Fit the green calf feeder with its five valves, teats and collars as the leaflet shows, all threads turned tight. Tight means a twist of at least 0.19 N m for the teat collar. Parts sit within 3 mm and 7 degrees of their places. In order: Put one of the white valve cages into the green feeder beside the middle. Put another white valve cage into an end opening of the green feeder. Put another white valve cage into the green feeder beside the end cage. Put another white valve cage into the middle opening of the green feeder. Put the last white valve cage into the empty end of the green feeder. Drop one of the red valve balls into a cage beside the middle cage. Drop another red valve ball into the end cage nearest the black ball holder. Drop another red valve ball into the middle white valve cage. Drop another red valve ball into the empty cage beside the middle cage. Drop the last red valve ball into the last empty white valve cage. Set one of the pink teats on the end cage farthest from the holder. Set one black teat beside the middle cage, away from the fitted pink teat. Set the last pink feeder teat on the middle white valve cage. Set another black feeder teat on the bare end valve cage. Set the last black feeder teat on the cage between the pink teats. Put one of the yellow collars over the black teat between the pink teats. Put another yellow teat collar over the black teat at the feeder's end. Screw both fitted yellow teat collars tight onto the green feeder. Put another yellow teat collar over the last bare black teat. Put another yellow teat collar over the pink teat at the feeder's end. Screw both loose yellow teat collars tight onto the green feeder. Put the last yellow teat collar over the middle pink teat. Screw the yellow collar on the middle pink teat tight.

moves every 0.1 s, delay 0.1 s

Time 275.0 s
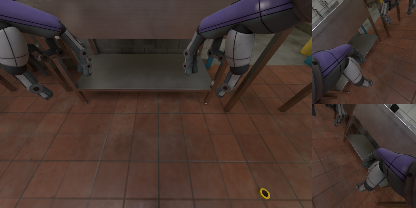C550 R523536294500600500449500586059t515510624i524584625m507584625r490540566e602525275 L459535292500600500451500413060t516491624i524416626m506416625r490460566e385528257 E500550

R507506508500502500500t500498500i500502500m500502500
R516512517500505500500t500496500i500504500m500503500
R526518526499508500500
R532522532500510500500
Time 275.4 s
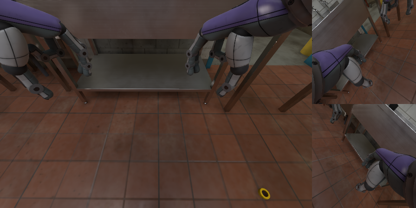C550 R526538297500600500452500588062t515508624i524586625m507586625r490540566e604527273 L459535292500600500451500413060t516491624i524416626m506416625r490460566e385528257 E500550

R534526534500511500500
R536529534500512500500
R536532531500513500500
R536535527501513499500
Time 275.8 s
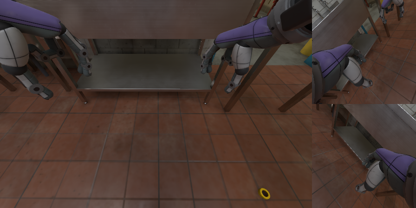C550 R539549311500600499466501594066t515506624i524587625m507587625r490540566e611533264 L459535292500600500451500413060t516491624i524416626m506416625r490460566e385528257 E500550

R535540521501514499500
R533544515501514500500
R529547508500513500500e512506475
R527549501500513500500
